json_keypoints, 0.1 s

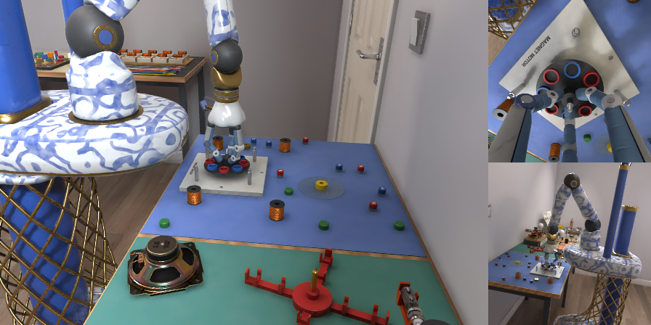R 316 100 55, 0 -2 -100, 95 33 -1, 20, tips 0 -18 146, 16 10 146, -15 9 146. Base. Camera 458 -787 471, -10 89 -44, 99 12 1
{"arm": {"points": [315.5, 101.7, 174.6, 296.6, 93.1, 54.8, 334.4, 106.1, 54.6], "thumb": [0.0, -18.1, 146.0], "index": [16.1, 9.7, 146.2], "middle": [-14.6, 8.7, 146.4]}, "base": [0.0, 0.0, 0.000]}

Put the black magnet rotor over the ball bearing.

{"arm": {"points": [313.6, 101.5, 168.4, 301.8, 95.6, 48.5, 325.4, 103.7, 48.4], "thumb": [0.0, 0.4, 136.2], "index": [-7.4, -3.9, 131.3], "middle": [8.7, -5.4, 131.1]}}
